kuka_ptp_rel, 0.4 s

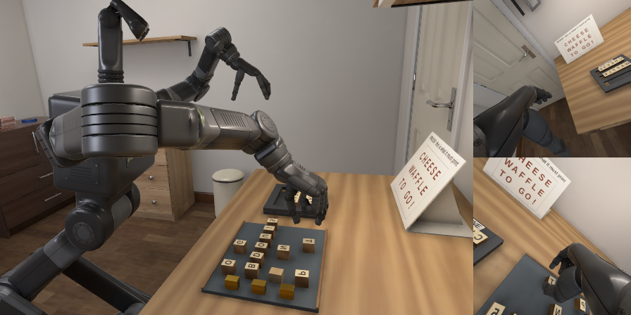R joints 117 44 -114 110 -119 65 -99, 555 -186 69, 1 0 -100, 99 -11 1, 17, tips 15 24 124, 16 70 126, 6 43 74, -10 40 66, -21 39 60. L joints 124 77 -70 123 92 -98 47, 390 320 283, 0 0 -100, -100 0 0, 96, tips 15 12 123, 21 -106 124, 4 -106 125, -13 -107 122, -28 -104 102. Torso joints 191. Base. Camera 508 -850 406, -14 95 -28, 99 14 -5

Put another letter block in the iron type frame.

R: PTP_REL {A1 -1.07, A2 2.68, A3 -0.66, A4 -0.38, A5 -0.93, A6 -2.28, A7 -2.76}
R: GRIP(17.2)
